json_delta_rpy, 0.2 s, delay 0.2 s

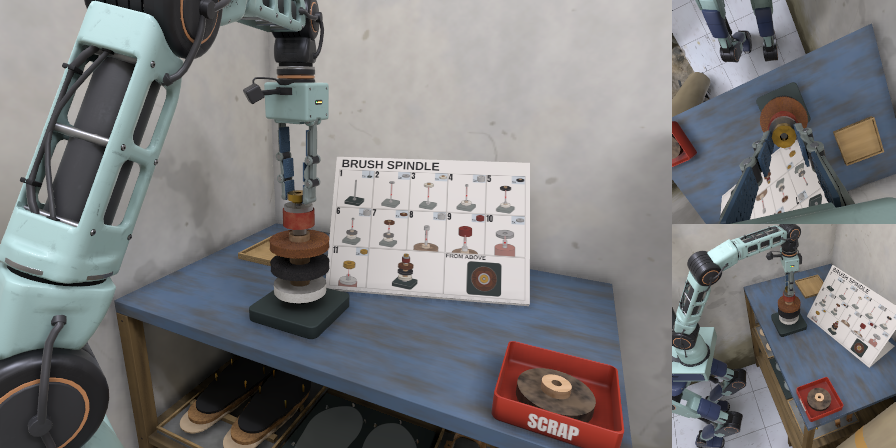R 476 217 249, 0 0 -100, -23 97 0, 37. Base. Camera 22 -424 443, 61 72 -31, 76 -65 0

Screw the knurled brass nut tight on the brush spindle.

{"arm": {"position": {"x": -0.1, "y": 0.3, "z": 0.0}, "rotation": {"roll": 0.1, "pitch": 0.0, "yaw": -22.1}, "grip": 0.23}}
